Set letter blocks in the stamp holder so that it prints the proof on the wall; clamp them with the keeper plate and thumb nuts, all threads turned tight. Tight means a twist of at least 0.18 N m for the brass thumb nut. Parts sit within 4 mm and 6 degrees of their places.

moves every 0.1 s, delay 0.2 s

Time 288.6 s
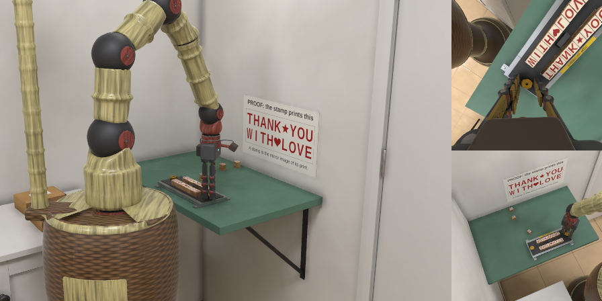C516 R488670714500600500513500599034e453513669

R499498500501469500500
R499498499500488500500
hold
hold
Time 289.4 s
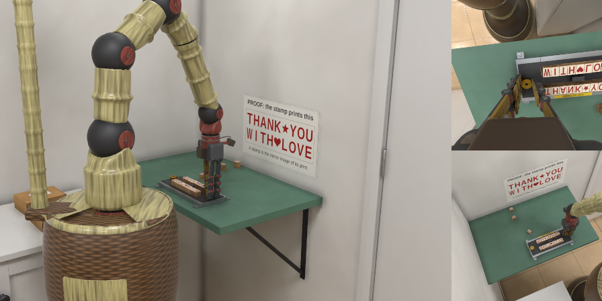C516 R488670714500600500446500584025e453513669

hold
R499498499500519500500
R499498499500540500500
R499498499500554500500
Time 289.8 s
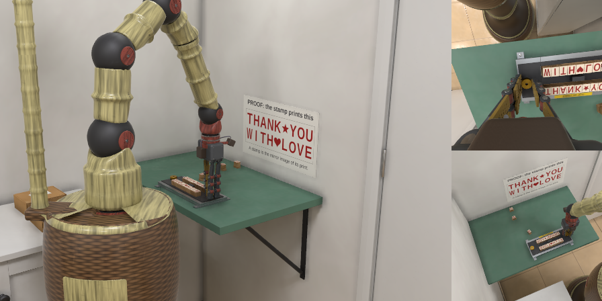C516 R488670714500600500446501584024e453513669

R499498499500559500500
R499498499500562500500
R499498499500562500500
R499498499500562500500
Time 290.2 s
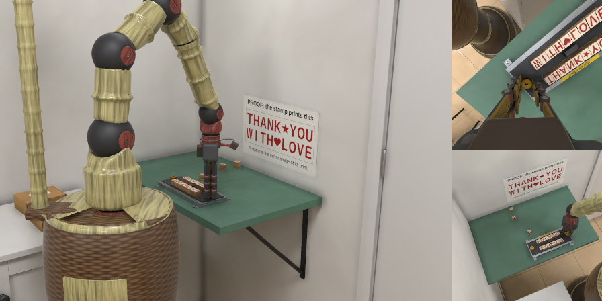C516 R488670714500600500511500599024e453513669

R499498499499562500500
R499498499499562500500
R499498499499562500500
R498498498500562500500
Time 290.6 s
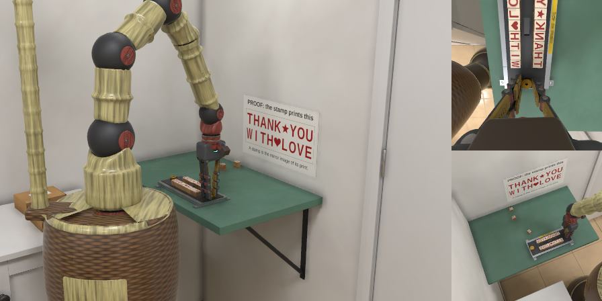C516 R488670714500600500584500555024e453513669

R498498498500563500500
R498498499500563500500
R498498499499562500500
R498498499499562500500
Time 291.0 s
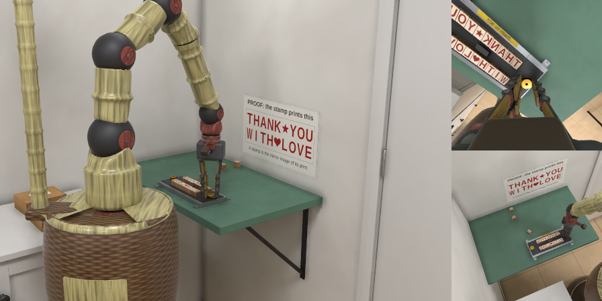C516 R488670714500600500595500470024e453513669

R498498499500563500500
R498498499500563500500
R498498499500563500500
R499498499500563500500
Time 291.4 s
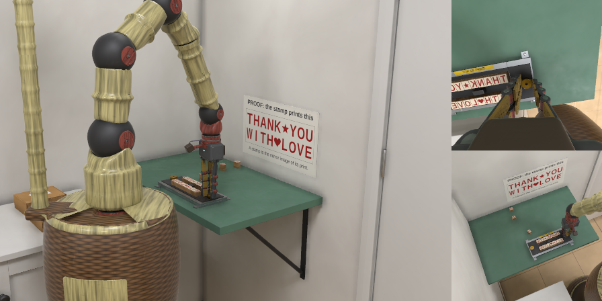C516 R488670714500600500538500407025e453513669

R500498499500563500500
R499499499500563500500
R499499499500563500500
R499499499500564499500
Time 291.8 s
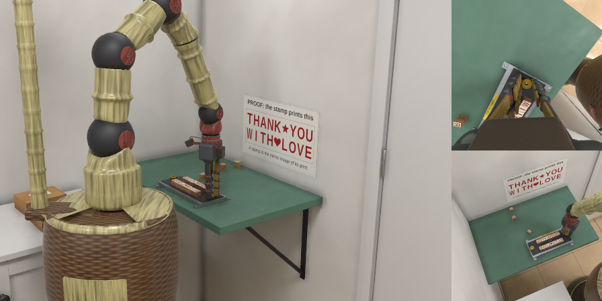C516 R488670714500600500453500412025e453513669

R498499499500563500500
R499499499500558500500
R499498499500550500500
R499498499500532500500
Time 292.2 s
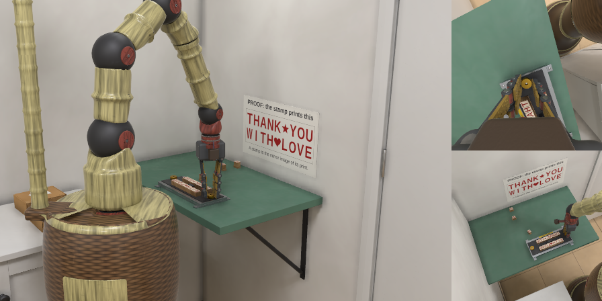C516 R488670714500600500402500481025e453513669

hold
hold
hold
R499498499500503500500
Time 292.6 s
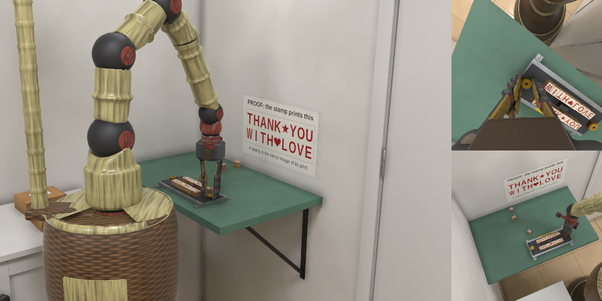C516 R488670714500600500404500528024e453513669

R499498499500506500500
hold
hold
hold
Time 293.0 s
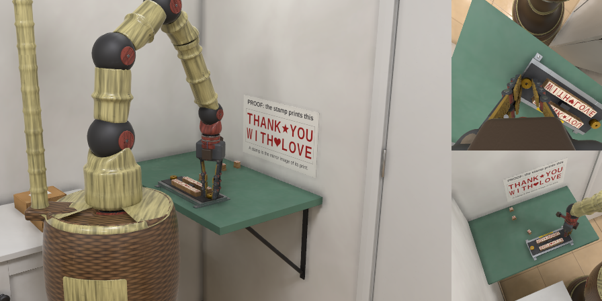C516 R488670714500600500405500532024e453513669

R499498499500501500510
hold
hold
hold
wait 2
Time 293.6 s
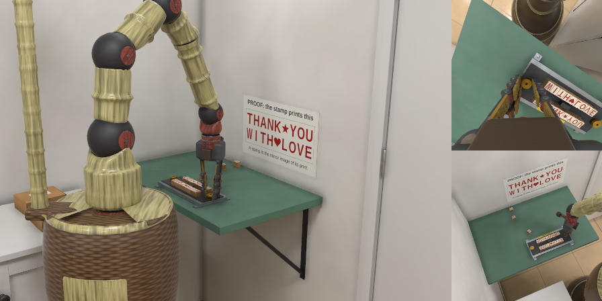C516 R488670714500600500405500533029e453513669

R499499499
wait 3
R499489499
R499477499500500500536
R497460496
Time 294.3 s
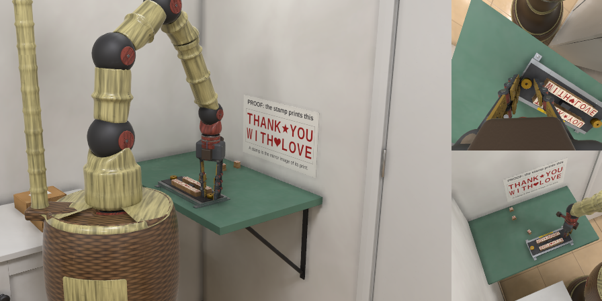C516 R488670714500600500406500533034e453513669

R494450492
R490441486
R486440481
R484442479499500500500
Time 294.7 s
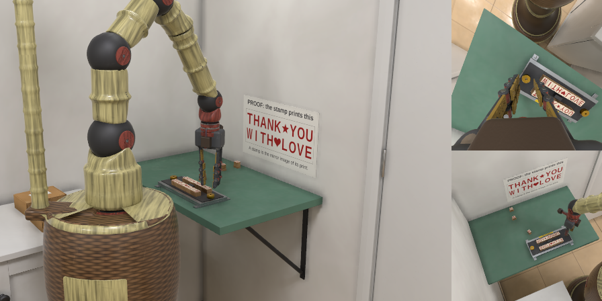C516 R487657712500600501406500533034e446506660

R485449480
R488462484
R492475488
R496488494
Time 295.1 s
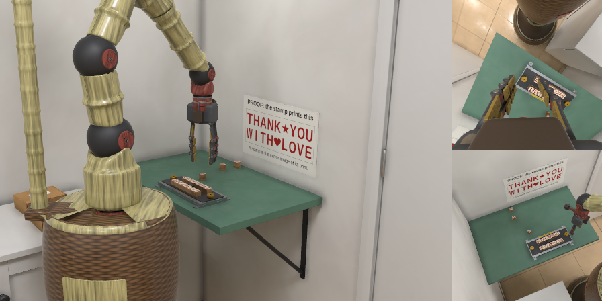C516 R482636705501600501406501533054e432496642

hold
hold
hold
hold
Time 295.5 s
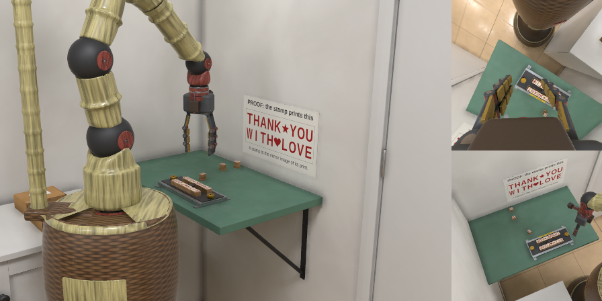C516 R479628702501600500406501533070e428495637

R499498498
hold
hold
R500499499
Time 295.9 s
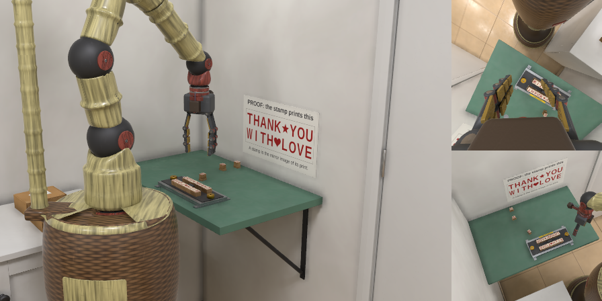C516 R479628702500600500406500533070e428495637

hold
hold
hold
hold
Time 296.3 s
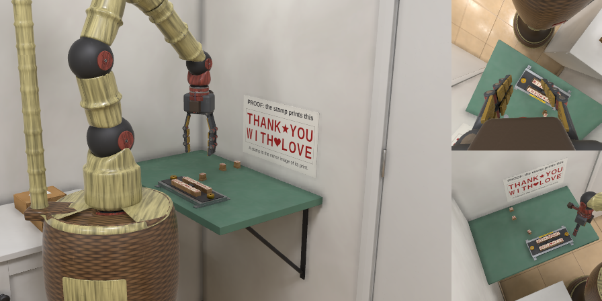C516 R479628702500600500406500533070e428495637

hold
hold
hold
hold
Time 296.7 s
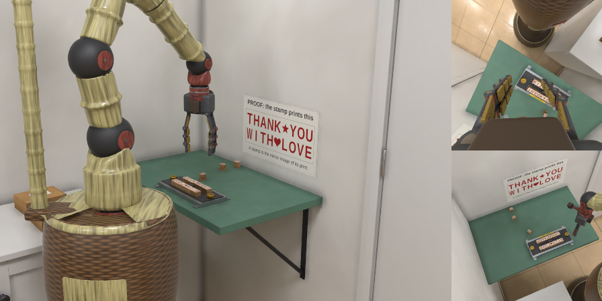C516 R479628702500600500406500533070e428495637

done
